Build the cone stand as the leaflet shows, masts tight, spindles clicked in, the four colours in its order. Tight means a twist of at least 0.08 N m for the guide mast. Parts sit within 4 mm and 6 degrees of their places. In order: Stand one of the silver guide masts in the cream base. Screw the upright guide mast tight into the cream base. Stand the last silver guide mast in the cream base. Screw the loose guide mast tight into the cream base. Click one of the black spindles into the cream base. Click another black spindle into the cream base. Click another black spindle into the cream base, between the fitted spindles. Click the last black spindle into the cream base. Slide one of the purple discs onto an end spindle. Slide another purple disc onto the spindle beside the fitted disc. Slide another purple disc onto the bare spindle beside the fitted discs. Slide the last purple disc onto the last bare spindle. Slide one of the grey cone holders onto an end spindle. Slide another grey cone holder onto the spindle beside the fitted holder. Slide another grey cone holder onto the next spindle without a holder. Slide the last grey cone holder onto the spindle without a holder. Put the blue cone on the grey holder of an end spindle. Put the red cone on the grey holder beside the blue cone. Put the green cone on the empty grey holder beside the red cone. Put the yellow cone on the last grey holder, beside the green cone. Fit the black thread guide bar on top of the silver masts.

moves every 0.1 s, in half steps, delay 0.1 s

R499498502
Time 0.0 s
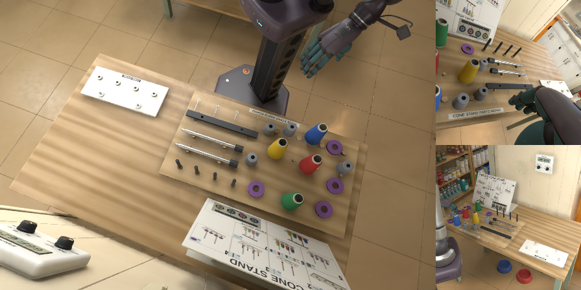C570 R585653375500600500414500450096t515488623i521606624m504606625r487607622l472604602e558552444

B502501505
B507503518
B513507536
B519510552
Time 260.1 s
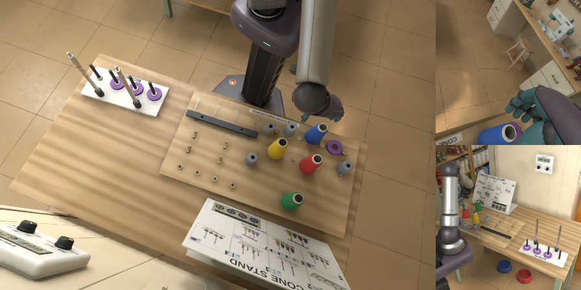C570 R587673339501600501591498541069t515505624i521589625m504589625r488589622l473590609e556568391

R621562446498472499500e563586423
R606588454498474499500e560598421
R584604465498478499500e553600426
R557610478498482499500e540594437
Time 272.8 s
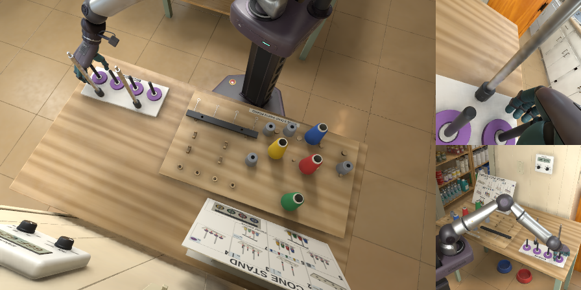C570 R389699398499600499436499423069t515505624i521588625m504588625r488589622l473591609e478599407

R567382515500480500500e556412505
R593392522500476500500
R616414525500474500500t500506500i500495500m500495500r500495500l500495501
R632436529501472498500
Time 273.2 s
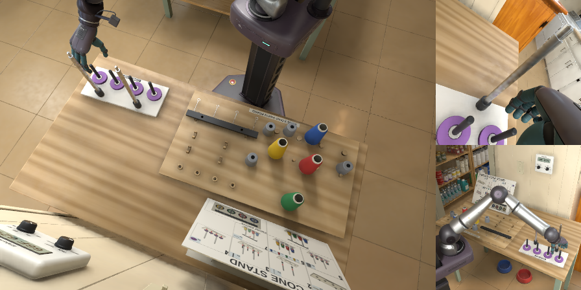C570 R399681401498600499444498417069t515505624i521588625m504588625r488589622l473591609e488584408

R642458532501470498500t500505500i500495500m500495500r500495500l500495500
R648474533501468498500t500505500i500495500m500495500r500495500l500496500e570428521
R650488532501466498500t500503500i500498500m500499500e567436522
R652496533501464498500t501508500i500496500m500498500e565444523
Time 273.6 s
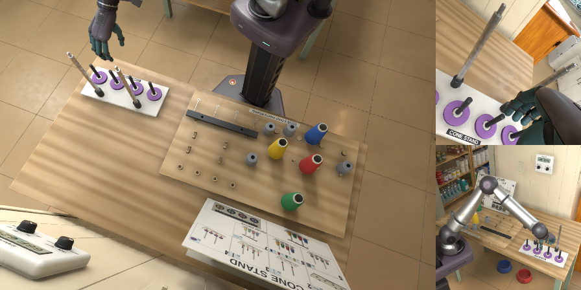C570 R420674406498600499458499409055t515512624i521581625m504581625r488582622l473583609e499571412

R654502529501464498500t500502500i500498500e562448528
R653504527501462498500t500506500i500495500m500497500e561452530
R653504520501462498500t500498500i500501500m500499500e564454529
R653504511501460498500e566458530
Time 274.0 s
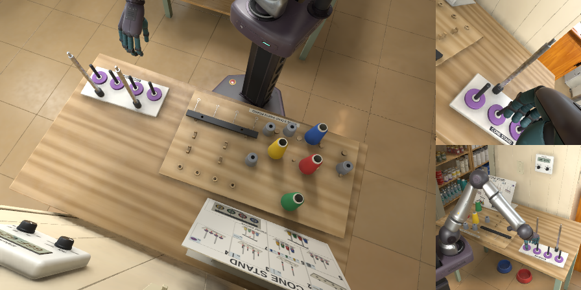C570 R444674410498600499477499403047t515517624i521578625m504579625r488580622l473583610e510562416

R654504500501460498500i500502500e570460530
R655504489501460498500e574462532
R653504477501460498500t500499500
R651504467501460498500
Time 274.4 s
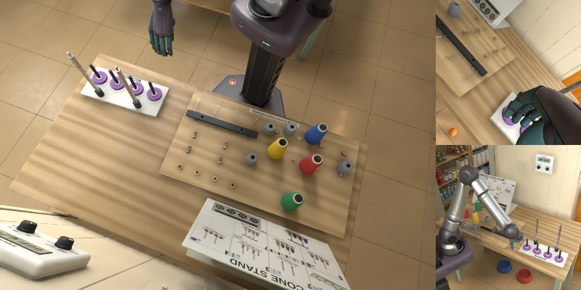C570 R468675410499600499498499400051t515514624i521580625m504580625r488580622l473583610e521556422

R648504456501460498500
R643504447501460498500
R637504437501462498500
R631504427498462499500
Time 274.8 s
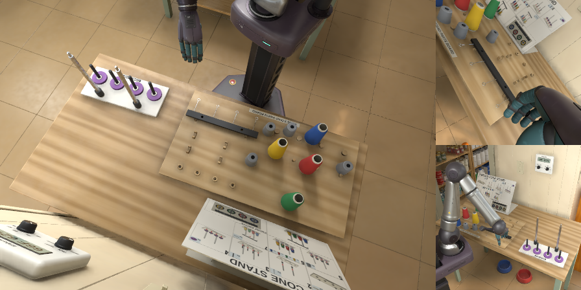C570 R491675403499600500520500402051t515514624i521580625m504580625r488580622l473583610e533551429

R626504420498464499500
R625504414498464499500
R622502411501466498500
R620502410500468500500
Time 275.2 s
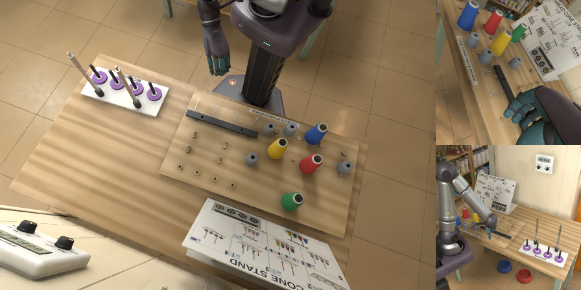C570 R511676390499600500539500408051t515514624i521580625m504580625r488580622l473583610e540550432

R620502410498470499500
R620502410498472499500
R620502410498472499500
R621502408498474499500e518508457
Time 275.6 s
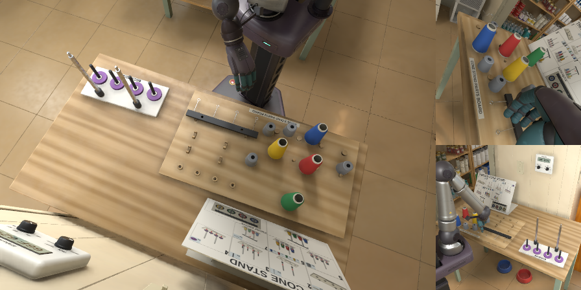C570 R530677375499600500554501416051t515514624i521580625m504580625r488580622l473583610e542550430

R621502408498478499500
R621502408499480497500
R621504408499486497500
R619502407
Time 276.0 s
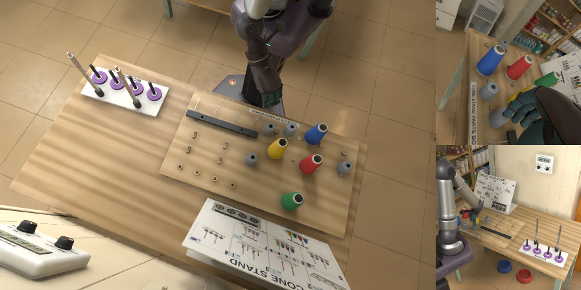C570 R549677360500600500564501423051t515514624i521580625m504580625r488580622l473583610e545552422

R619502407
R621502408
R621502408
R621502408e547528441
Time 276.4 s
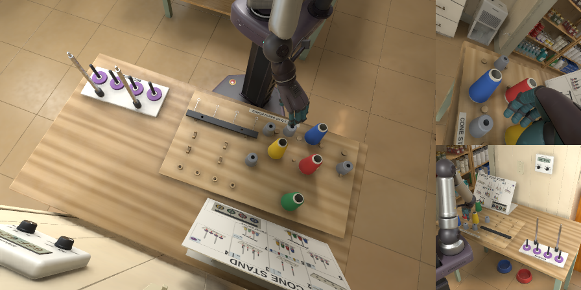C570 R569678346500600501566501425051t515514624i521580625m504580625r488580622l473583610e550555413

R618502409
R620502410
R618504409
R618508409
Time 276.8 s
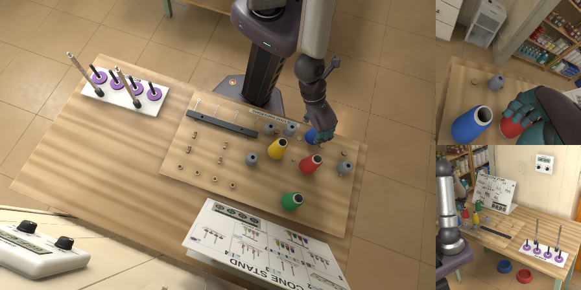C570 R588679331500600501566500425051t515514624i521580625m504580625r488580622l473583610e559560404

R618516409e587556442
R617526411e593566443
R607540421
R590554432
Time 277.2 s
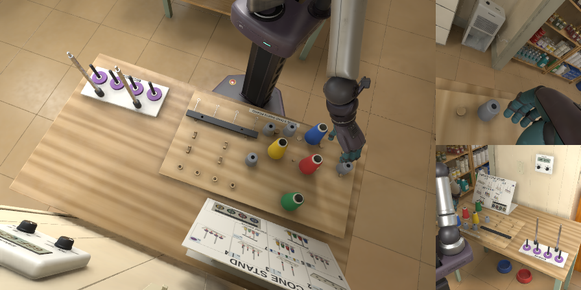C570 R607682316500600501566500425051t515514624i521580625m504580625r488580622l473583610e573570395

R564558452
R536556471
R515540488
R504524497
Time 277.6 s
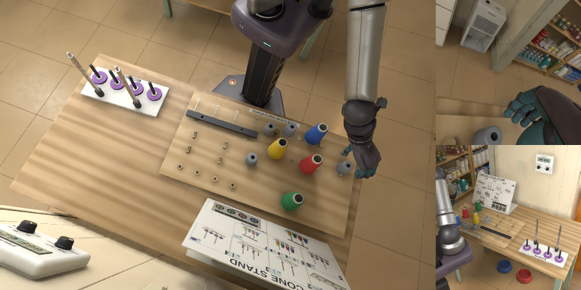C570 R617691308500600500566500425051t515514624i521580625m504580625r488580622l473583610e578578388

R500510500
hold
hold
hold
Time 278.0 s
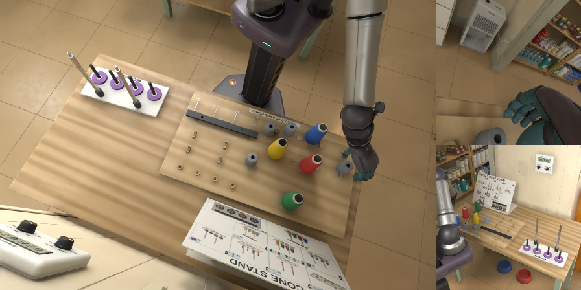C570 R617693308500600500566500425051t515514624i521580625m504580625r488580622l473583610e578579386

hold
hold
R498498504
R495498504
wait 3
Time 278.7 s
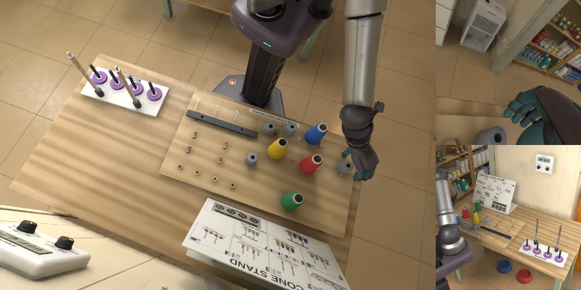C570 R617693308500600500566500425051t515514624i521580625m504580625r488580622l473583610e577579386

hold
R501504503
R500512504
R500526504
R500536504499500502500
R501542503
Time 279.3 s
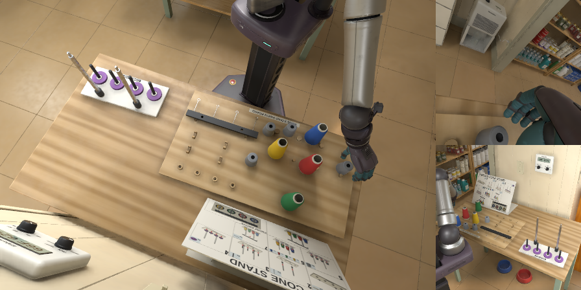C570 R617696308500600500566500425051t515514624i521580625m504580625r488580622l473583610e576581384

R499542502t500505500i500495500m500495500r500495500l500497500
R499536502500500500500e499524477
R498528504t500505500i500495500m500495500r500495500l500497500e500520482
R499516502t500504500i500495500m500495500r500495500l500497500e503514490
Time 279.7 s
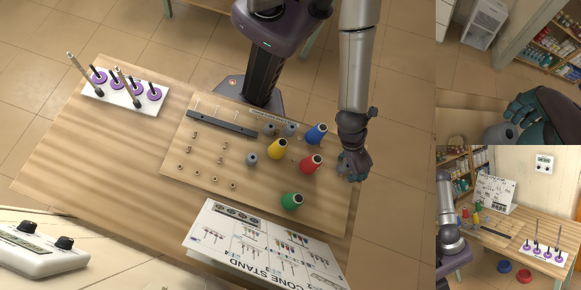C570 R617702308500600500566500425043t515518624i521575625m504575625r488576622l473580610e575584381

Rt500504500i500495500m500495500r500495500l500497500e501508494
Rt500504500i500495500m500495500r500495500l500497500
Rt500499500i499500500m500495500r500495500l500497500
Rt500503500i500498500m500499500r500495500l500491500
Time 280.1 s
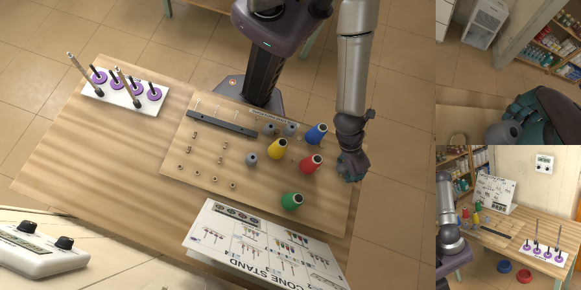C570 R617704308500600500566500425036t515520625i521571626m504570626r488570622l473576610e575585380

Rt500509498i500496499m500499499
Rt501512498i500495499
Rt500509498
Rt500509498i500494499m500497499
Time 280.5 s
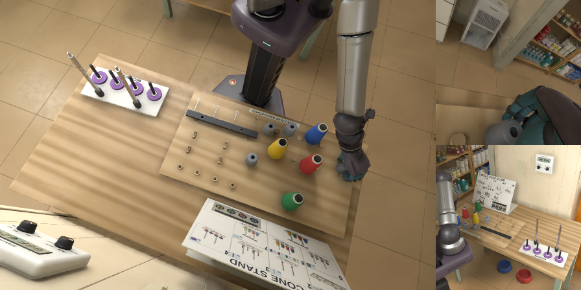C570 R617704308500600500566500425034t515522624i521571625m504571625r488566622l473568610e575585380

hold
R501492503
R498478504t501510498
R493456505500502500500
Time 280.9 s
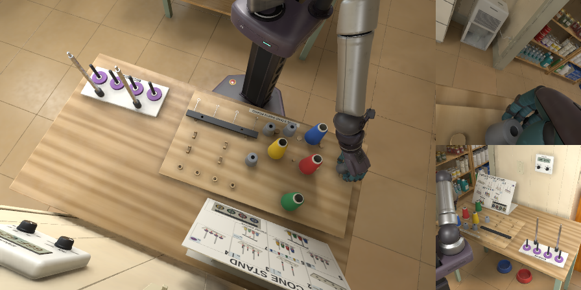C570 R617703308500600500566500425034t515522624i521571626m504571625r488566622l473568610e575584381

R484428509500508500500t501511498i499492498m500496499r500499500l500499500
R464410522500514500500
R438402535500518500500m501495499
R410410550500522500500t501512498
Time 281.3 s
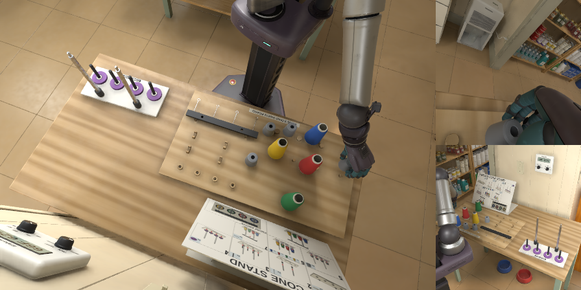C570 R612691310500600500561500421034t515522624i521571625m504570625r488565622l472567610e576575389

R390424559500524500500t501513498e457424577
R375442565500528500500t502514497i500492498e447432574
R369458569502530501500e441440568
R365470571502532501500e433446562
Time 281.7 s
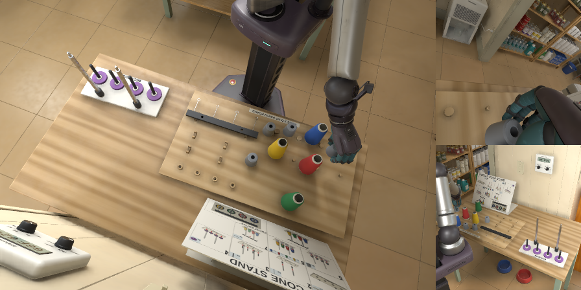C570 R594680319500600500549500413034t516522624i521571625m504570625r488565622l472567610e567564401

R364478573502534501500t501514497e430454560
R361484574501536503500e430460560
R363488575499538502500e434464560
R362488576500538500500e447470562
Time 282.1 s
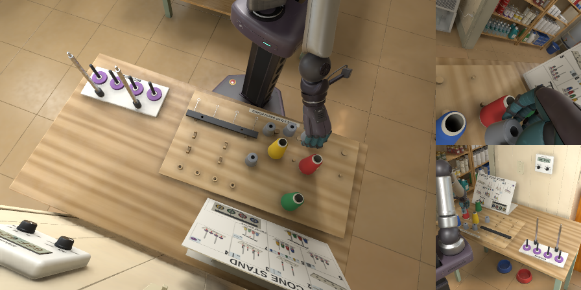C570 R573677330500600500532500405033t516523624i521571625m504570625r488565622l472567610e555556411

R362490576502540501500
R362490576502540501500
R363490575502540501500
R364490573500542500500
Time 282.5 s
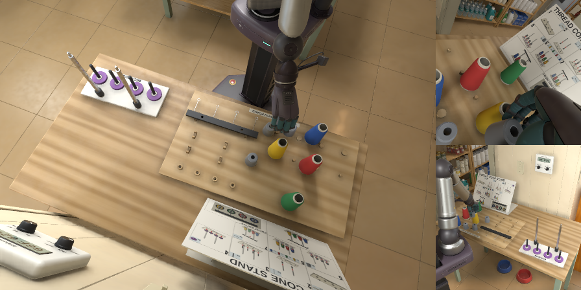C570 R551675342500600500510500401033t516523624i521571625m504570625r488565622l472567610e549552421

R364488573500542500500
R364488573500542500500
R364488573502542501500
R362488572502542501500
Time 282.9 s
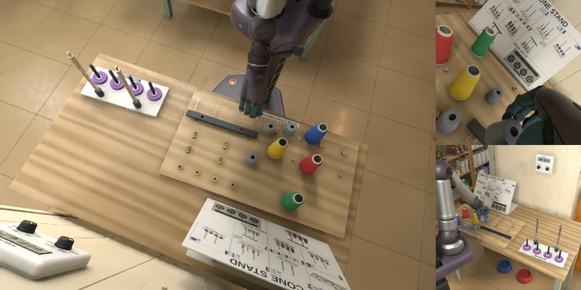C570 R529673353500600500487500401033t516523624i521571625m504570625r488565622l472567610e547550429

R360488568501542503500
R359488566499542502500
R358486563499540502500
R357486560500540500500
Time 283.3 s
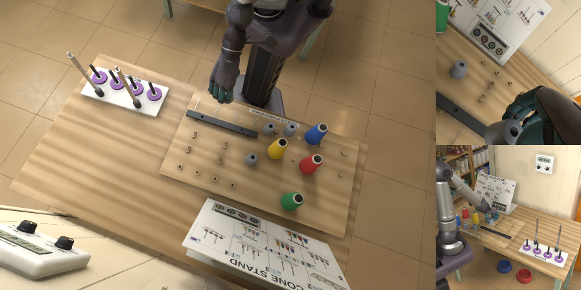C570 R507671363500600500465500406033t516523624i521571625m504570625r488565622l472567610e545550433

R355486557502538501500
R355488552502538501500
R354486549502536501500
R354486545500534500500
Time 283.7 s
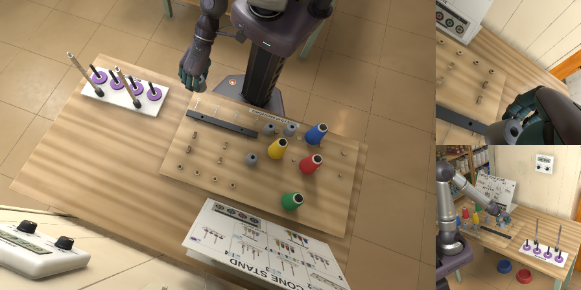C570 R484669371500600500446500416033t516523624i521571625m504570625r488565622l472567610e542550430

R351488543500532500500
R350496540500530500500e451524426
R351506539501528503500e440532421
R364522534501524503500
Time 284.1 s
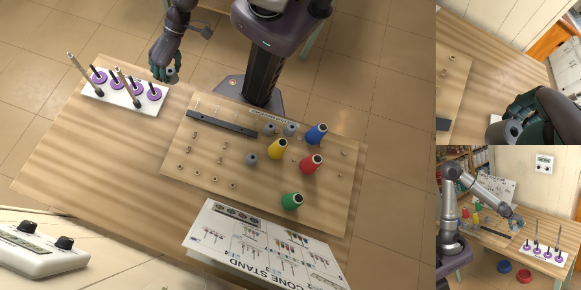C570 R460668377501600501433501426033t516523624i521571625m504570625r488565622l472567610e534554419

R383542529499522502500
R416552521499516502500
R450554514499512502500
R477540508
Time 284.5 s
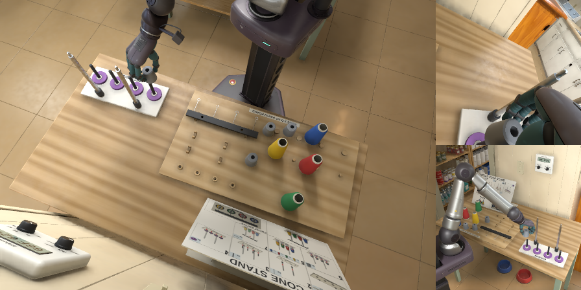C570 R444676380500600501426501433033t516523624i521571625m504570625r488565622l472567610e523560410

hold
R498510504
hold
hold
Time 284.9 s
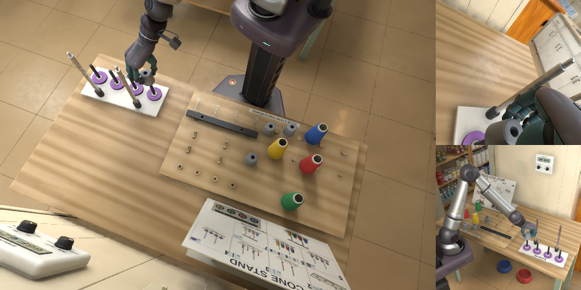C570 R443679381500600501425500434033t516523624i521571625m504570625r488565622l472567610e520561408

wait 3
R502498501
hold
hold
R502498501t500513497m500495498
hold
hold
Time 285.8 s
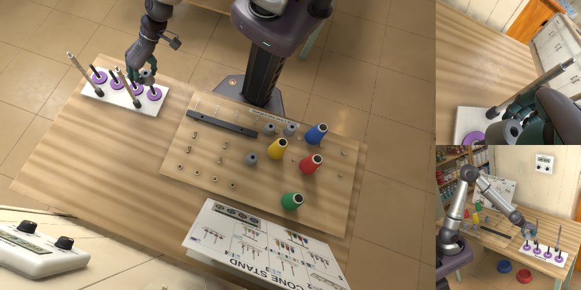C570 R443679381499600501425500434033t515522624i521571625m504570625r488565622l472567610e520561408

R503504504
R503510504
R503520504
R501524503
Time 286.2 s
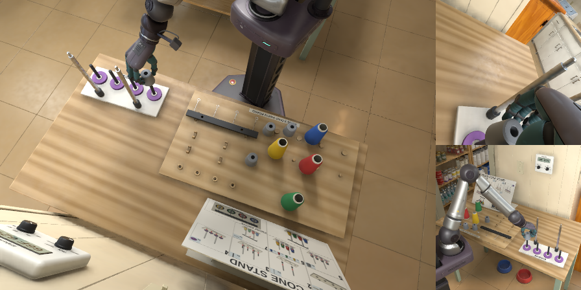C570 R444680381499600501425500434033t515522624i521571625m504570625r488565622l472567610e520562408

R501528503
R501528503
R501528503
R501528503
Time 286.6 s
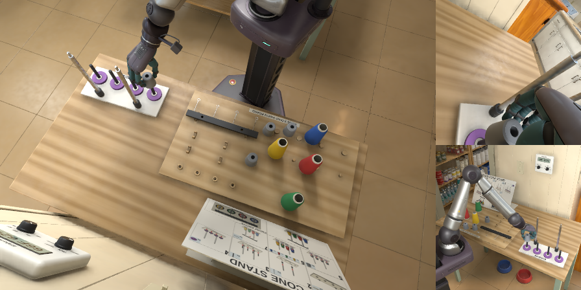C570 R444684381499600501425500434033t515522624i521571625m504570625r488565622l472567610e517564406

R502526501
R502528501
R502528501
R501528503
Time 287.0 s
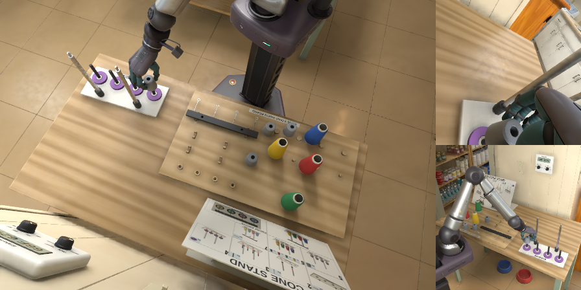C570 R444689381499600501425500434033t515522624i521571625m504570625r488565622l472567610e515567403

R501528503
R501526503
R501528503
R502526501
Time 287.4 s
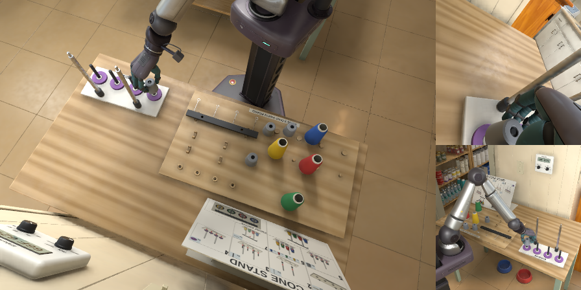C570 R444693381500600501425500434033t515522624i521571625m504570625r488565622l472567610e513570399

R501528503
R500526500
R501526503
R502520501t501510498i500494499m500496499
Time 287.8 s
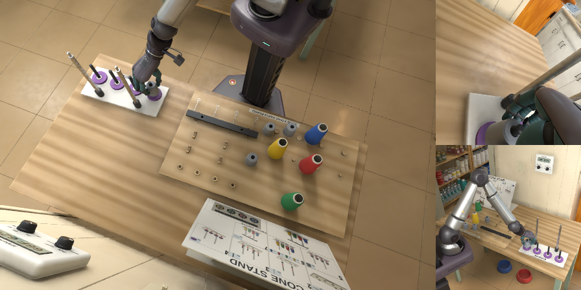C570 R444698381500600501425500434033t515522624i521571625m504570625r488565622l472567610e511573396

R501514503t500503500i500498500m500499500
R501506503502502501500t500499500i500501500m500501500r500501500l500501500
Rt500497500i500503500m500503500r500504500l500504500
Rt500495500i500505500m500505500r500506500l500506500
